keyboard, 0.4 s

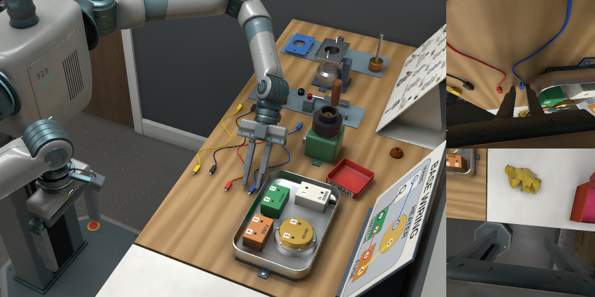R -303 983 777, 0 100 0, -46 0 -89, 128. L 73 1223 1158, -22 71 -66, 95 1 -31, 27. Base. Camera 1245, 0 69 73, 100 0 0

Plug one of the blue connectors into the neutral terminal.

L> r1 x27
